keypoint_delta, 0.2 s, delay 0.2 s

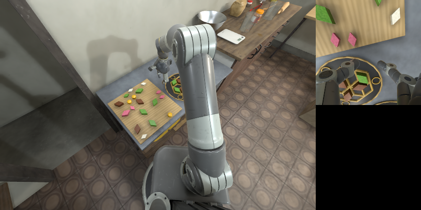R 27 684 668, -2 100 5, -43 -6 90, 43, tips 0 -34 176, 30 124 158, 0 32 178, -30 124 158. Camera 784, 0 84 54, 100 0 0

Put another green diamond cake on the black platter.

R388508463487499489523500510t500500500i500501499m500500500r500500500
